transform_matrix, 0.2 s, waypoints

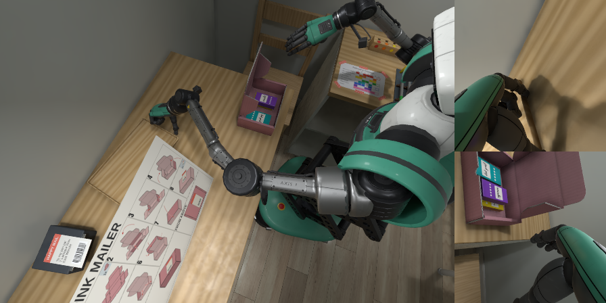R 460 -207 969, 42 -15 -89, 39 92 3, 96, tips 15 -13 123, 21 105 124, 4 107 125, -13 107 121, -28 104 103. L 691 353 813, -8 38 -92, -97 -23 -1, 67, tips 16 11 123, 16 -98 125, 6 -43 74, -10 -40 67, -22 -39 60. Base. Camera 238 504 1570, 23 -29 -93, -75 -66 2
right matrix: -0.821 0.386 0.421 0.460 0.357 0.922 -0.149 -0.207 -0.446 0.028 -0.895 0.969; gripper: 0.096; thumb: 0.015 -0.013 0.123; index: 0.021 0.105 0.124; middle: 0.004 0.107 0.125; ring: -0.013 0.107 0.121; little: -0.028 0.104 0.103
left matrix: 0.213 -0.974 -0.080 0.691 -0.897 -0.227 0.378 0.353 -0.387 -0.009 -0.922 0.813; gripper: 0.067; thumb: 0.016 0.011 0.123; index: 0.016 -0.098 0.125; middle: 0.006 -0.043 0.074; ring: -0.010 -0.040 0.067; little: -0.022 -0.039 0.060
base: 0.000 0.000 0.000

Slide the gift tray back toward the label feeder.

right matrix: -0.821 0.386 0.421 0.460 0.356 0.922 -0.149 -0.207 -0.445 0.027 -0.895 0.969; thumb: 0.016 -0.012 0.123; index: 0.021 0.105 0.125; little: -0.028 0.105 0.102
left matrix: 0.254 -0.961 -0.113 0.695 -0.864 -0.278 0.420 0.382 -0.435 -0.009 -0.900 0.811; little: -0.021 -0.039 0.061
